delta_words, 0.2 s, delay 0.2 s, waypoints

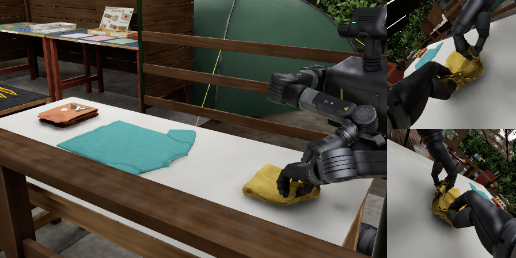R 360 547 1024, -26 96 -7, -93 -27 -24, 0, tips 19 47 121, 21 61 126, 4 59 126, -13 51 122, -28 53 109. L 286 558 939, -10 97 23, 38 25 -89, 0, tips 19 -46 120, 24 -63 126, 4 -60 125, -13 -55 122, -27 -57 109. Base. Camera 600, 0 36 93, 100 -1 0

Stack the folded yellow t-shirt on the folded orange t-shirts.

R right 0 tipright 1t501525485i499475489m501489495r500500500l500501500 L right 2 up 10 near 2 ccw 1 close 1t500478487i496525490m500511495r500501500l500501500 B500500500
